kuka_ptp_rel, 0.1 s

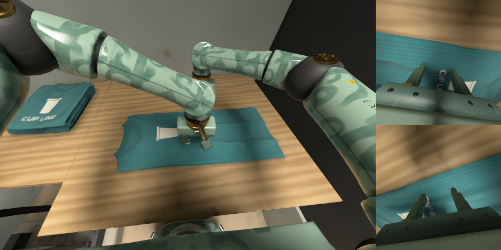R joints 102 15 -98 65 124 -99 -94, 613 -94 88, 0 0 -100, -10 -99 0, 60. L joints 122 -2 -117 99 127 -72 107, 414 -51 84, 0 1 -100, 9 100 1, 61. Torso joints 237. Base. Head -5 52. Camera 185 -7 484, 61 -5 -79, -9 -100 0

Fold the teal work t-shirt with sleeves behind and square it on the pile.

R: PTP_REL {A1 -0.75, A2 -0.89, A3 0.10, A4 -0.69, A5 -0.92, A6 0.41, A7 -1.11}
L: PTP_REL {A1 -0.36, A2 -1.13, A3 -0.54, A4 -0.16, A5 -1.02, A6 1.22, A7 2.18}
